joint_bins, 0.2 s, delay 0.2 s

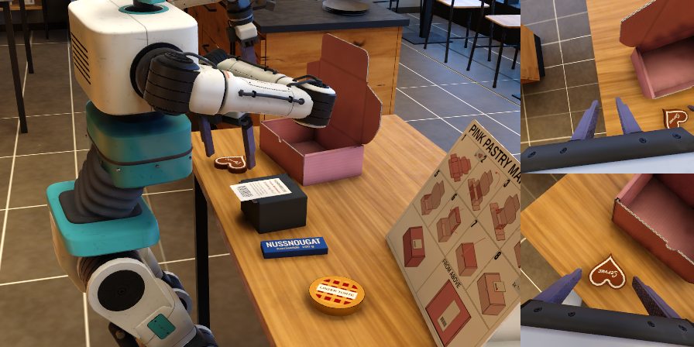R joints 74 0 -92 114 63 -93 82, 294 85 829, 18 10 -98, 50 -86 0, 120. L joints 85 64 -71 116 85 -96 40, 450 294 957, 21 0 -98, -17 -98 -4, 40. Torso joints 322. Base. Camera -294 -1344 1511, 39 82 -43, 91 -42 1

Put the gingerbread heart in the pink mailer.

128 128 128 128 128 128 128 239 128 128 128 128 128 128 128 81 128 128 128 128
